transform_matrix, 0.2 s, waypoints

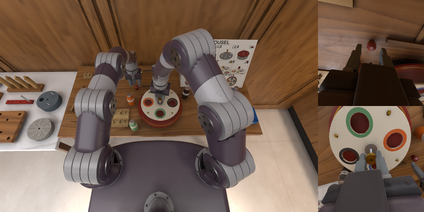R 428 -7 140, 1 0 -100, 20 98 0, 25. L 584 153 58, -1 0 -100, 0 -100 0, 45. Base. Head 0 62. Camera 8 1 840, 47 0 -88, 0 -100 0
right matrix: -0.981 0.195 0.010 0.428 0.195 0.981 0.002 -0.007 -0.009 0.004 -1.000 0.140; gripper: 0.025
left matrix: 1.000 0.001 -0.010 0.584 0.001 -1.000 0.001 0.153 -0.010 -0.001 -1.000 0.058; gripper: 0.045
base: 0.000 0.000 0.000
head: -0.001 1.083

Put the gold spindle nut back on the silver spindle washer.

right matrix: -0.981 0.195 0.010 0.427 0.195 0.981 0.003 -0.007 -0.010 0.005 -1.000 0.135; gripper: 0.019
left matrix: 1.000 0.001 -0.010 0.584 0.001 -1.000 0.002 0.153 -0.010 -0.002 -1.000 0.058
